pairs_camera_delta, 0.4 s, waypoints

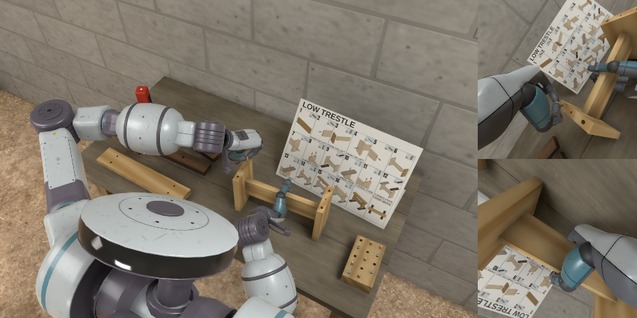R 162 96 1375, 43 -79 43, 11 52 85, 25, tips 21 29 150, 30 81 151, 7 66 151. L 23 -6 1348, -2 43 90, -83 49 -25, 0, tips 24 -46 133, 28 -69 135, 9 -56 80. Base. Camera 1222, -4 -64 -77

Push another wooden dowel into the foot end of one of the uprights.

R: position x=+0 y=+0 z=-1 rotation rx=-0.1 ry=+0.4 rz=-0.4 grip=-15 thumb thumb_x=+4 thumb_y=+43 thumb_z=-15 index index_x=-1 index_y=-16 index_z=-3 middle middle_x=+0 middle_y=-8 middle_z=-3 | L: position x=+0 y=+2 z=+2 thumb thumb_x=+1 thumb_y=-9 thumb_z=-4 index index_x=+1 index_y=+8 index_z=-4 middle middle_x=+0 middle_y=+0 middle_z=-1
